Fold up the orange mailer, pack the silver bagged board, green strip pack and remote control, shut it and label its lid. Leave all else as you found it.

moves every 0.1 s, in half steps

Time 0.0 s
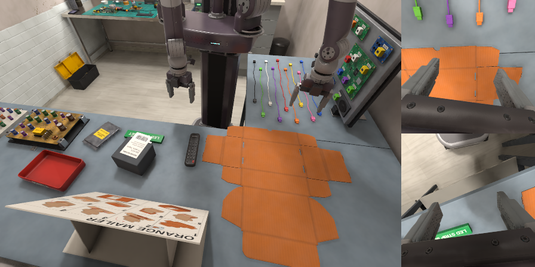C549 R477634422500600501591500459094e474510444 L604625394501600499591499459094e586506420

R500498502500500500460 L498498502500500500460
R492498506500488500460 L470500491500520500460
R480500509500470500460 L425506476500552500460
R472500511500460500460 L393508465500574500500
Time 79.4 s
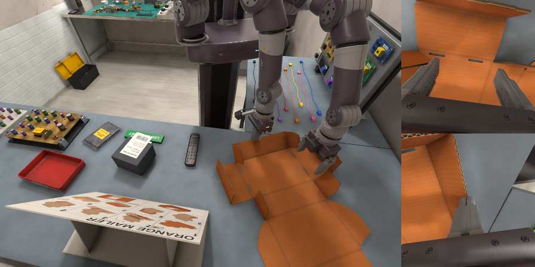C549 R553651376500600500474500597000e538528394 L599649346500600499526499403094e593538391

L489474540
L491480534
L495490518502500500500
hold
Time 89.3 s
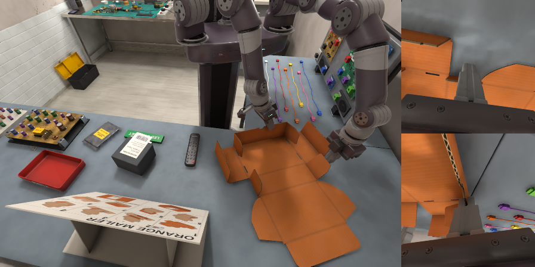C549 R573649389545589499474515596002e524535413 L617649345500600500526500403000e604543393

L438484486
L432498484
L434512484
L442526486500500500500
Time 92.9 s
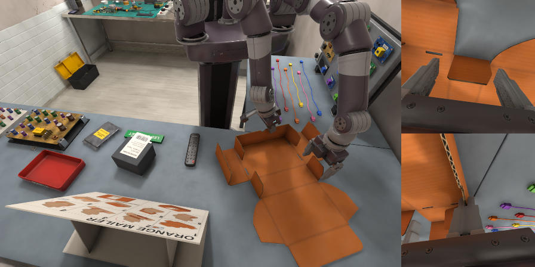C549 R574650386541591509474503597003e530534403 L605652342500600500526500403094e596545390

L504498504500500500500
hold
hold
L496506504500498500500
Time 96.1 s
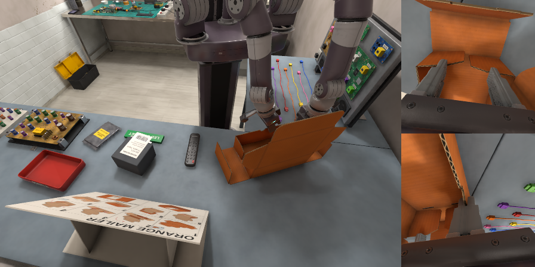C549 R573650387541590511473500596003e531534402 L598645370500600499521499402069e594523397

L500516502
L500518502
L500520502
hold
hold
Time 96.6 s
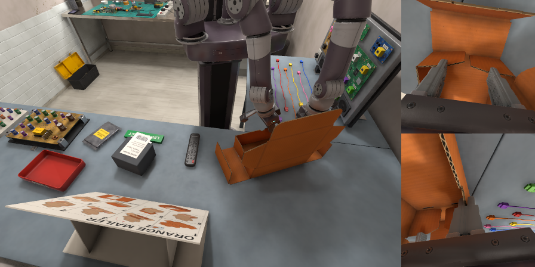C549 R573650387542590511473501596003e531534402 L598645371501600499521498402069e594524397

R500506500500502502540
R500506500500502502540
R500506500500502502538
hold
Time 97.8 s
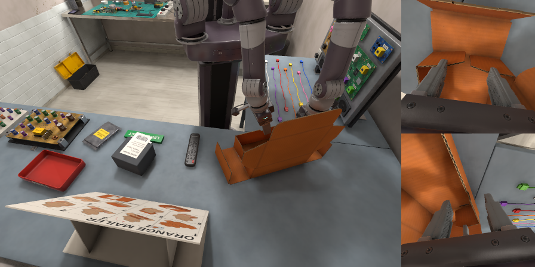C549 R560641382536593511488493599055e525525399 L598645371501600499521499402069e594524397

R394486437533582535500
R390490428531594537500
R395494421523598535500
R403502411511598530500
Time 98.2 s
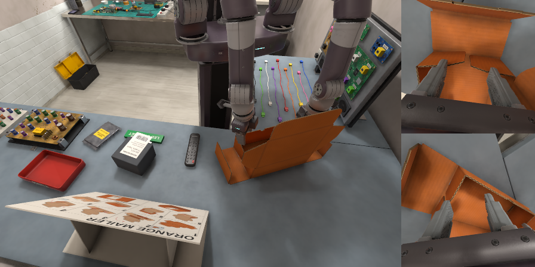C549 R538639366520597511557479579055e518518385 L598645371501600499521499402069e594524397

R409506403503598528500
R413506397501596526500
R435532420499572520500
R467576459500536510500
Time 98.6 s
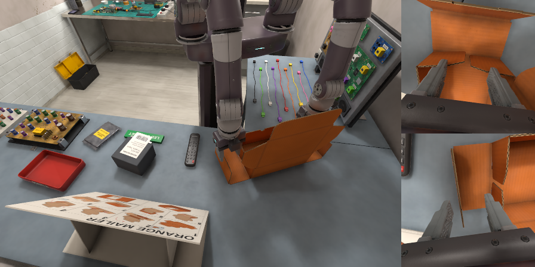C549 R522644348509600504594491533055e510522377 L598645371501600499521499402069e594524397

R492600490
R500592500498502502500
R502572500
R504548500
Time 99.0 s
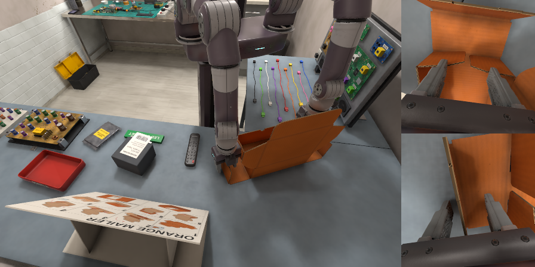C549 R522662348508600504595491531055e511539373 L598645371501600499521499402069e594523397

R506528500
R510514502
R514506504
R520506505
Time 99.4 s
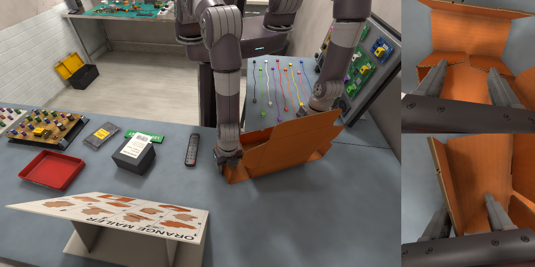C549 R523664349507600503595493531056e512542373 L598645371501600499521499402069e594524397

R520504505502500496500
R514500502502500492500
R508496500504500488500
R506492498504500486500
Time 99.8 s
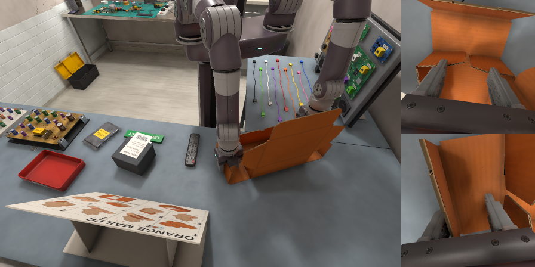C549 R525664349512599505594487531056e512542373 L598645371501600499521499402069e594524397

R506488500505500484500
R506482500507500482500
R508478500505498484500
R510478500
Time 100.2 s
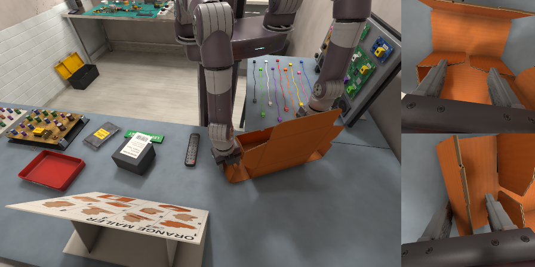C549 R525660349522597507592477530056e507541373 L598645371501600499521499402069e594524397

R512476502
R514474502
R516474505
R520476505
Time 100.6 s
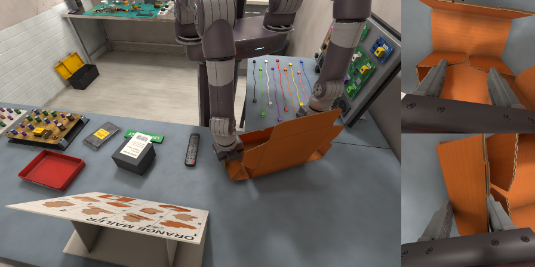C549 R527654350522597507593477530056e508535374 L598645371501600499521499402069e594524397

R518482505502500498500
R512492502502500498497
R508498502502498498496
R506502502502498498509
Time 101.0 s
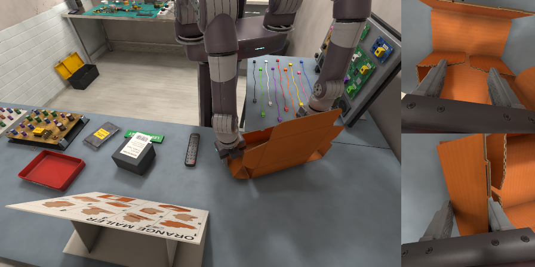C549 R528652350522597508592477530054e509533374 L598645371501600499521499402069e594524397

hold
hold
R504500500500500498500
hold
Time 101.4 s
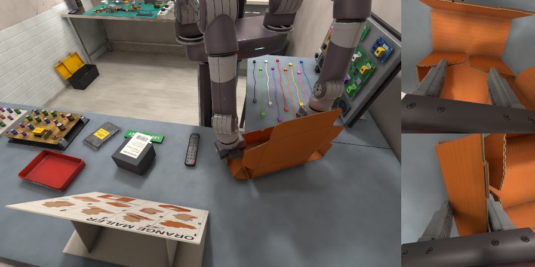C549 R528653350522597507592477530056e509533374 L598645371501600499521499402069e594524397

hold
R490510506498504506500
R476514511495508516500
R466476507493506526500 L502520502
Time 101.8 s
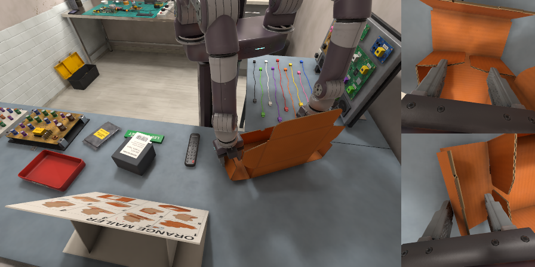C549 R525654352515599505595484527055e510533375 L598645370501600499521499402069e594524397

R462434495493502532500
R457422481493502524500
R451438470496500514500
R439476462500500508500
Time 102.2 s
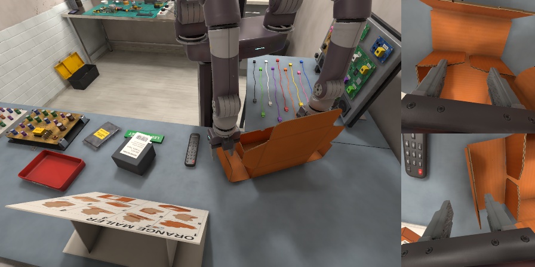C549 R515640347501600500596499528055e509520377 L598645370501600499521499402069e594524397

R431514458
R445558468
R469588483
R492592494
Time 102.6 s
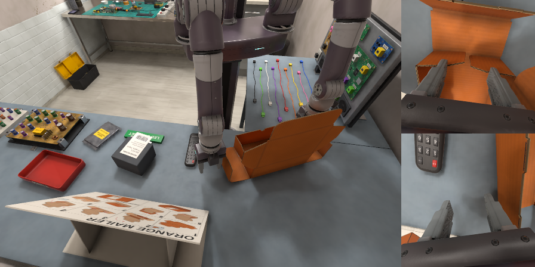C549 R505654341500600501596500527055e502531372 L598645370501600499521499402069e594524397

R508578500
R518556505
R522534507
R524508507500500498500
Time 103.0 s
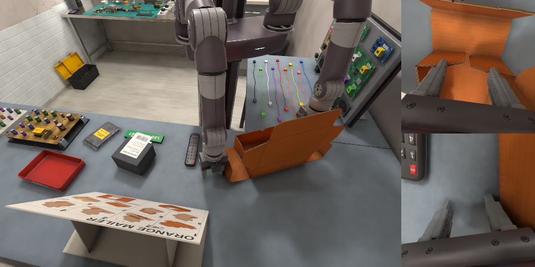C549 R508664343500600501596500527055e504543370 L598645370501600499521499402069e594524397

R524490507500500494500
R522474505497500482500
R520464505493500470500
R526460507491502460500
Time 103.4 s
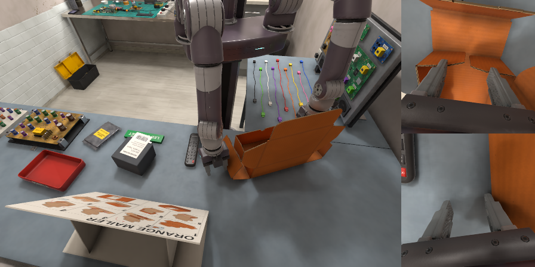C549 R513658344516599497595485527055e502538372 L598645370501600499521499402069e594524397

R540458509490504452500
R556462512490506448500
R562468514490508448500
R534482507493508458500
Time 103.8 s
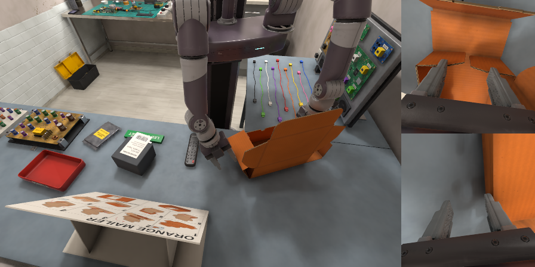C549 R523651347549586489586454524055e495536379 L598645370501600499521499402069e594524397

R500496496497506466500
R466506487499502478500
R452508486500500490500
R488498498502500496500
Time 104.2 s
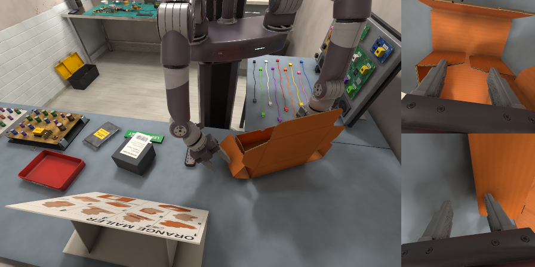C549 R517652345560579487579443522055e485542379 L598645370501600499521499402069e594524397

R538486509
R569478518
R577478521
R571480518500498508500
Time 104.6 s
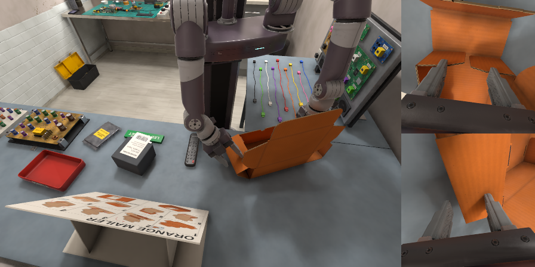C549 R530647349560579487580444522055e493537380 L598645370501600499521499402069e594524397

R563482518499498518500
R563490522505492532500
R561500526513488546500
R547506524514490548500
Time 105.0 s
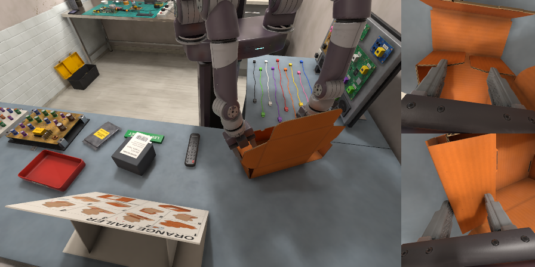C549 R542646353536593494591466525055e510529382 L598645370501600499521499402069e594524397

R535512521515492546500
R521524521515494542500
R507538520513496538500
R501544516509498530500
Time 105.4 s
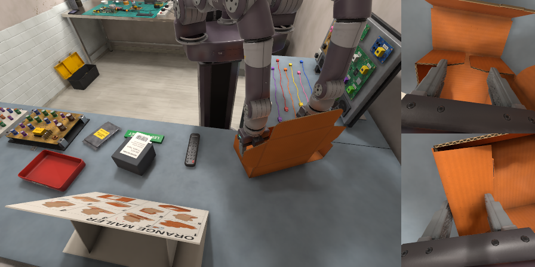C549 R545650357506600503596493527056e527528380 L598645370501600499521499402069e594523397

R502544508503500522500
R498532496490500506500
R498528488476498489500
R497516482467498481500
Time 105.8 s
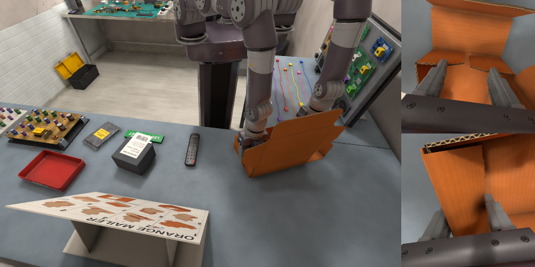C549 R544656356505600491596498527055e531533380 L598645370501600499521499402069e594524397

R497506480459500477500
R498500486469500483500
hold
hold
